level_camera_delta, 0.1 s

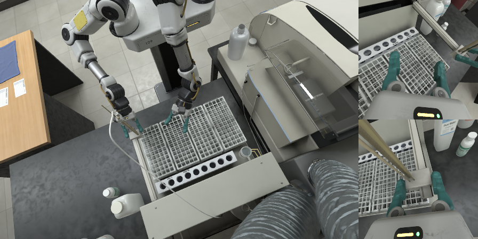R -305 849 244, 29 58 -76, -93 -2 -36, 53. L -103 795 248, -38 55 -74, -89 -1 45, 72. Camera 1072, -11 94 33, 99 11 0

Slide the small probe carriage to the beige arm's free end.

R497501509501499498491 L500500500
